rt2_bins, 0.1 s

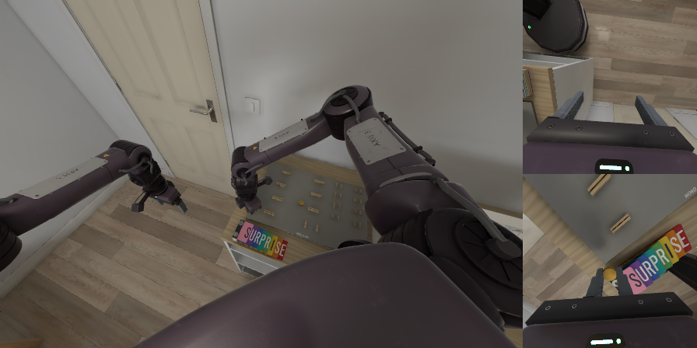R 444 -133 97, 0 0 -100, -99 -17 0, 22. L 573 138 134, 0 0 -100, 71 70 0, 96. Base. Head -26 52. Camera 126 -33 752, 56 -27 -79, -44 -90 0

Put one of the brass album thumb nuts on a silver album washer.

0 125 138 128 129 129 153 213 128 128 128 128 128 128 34 128 128 128 128 128
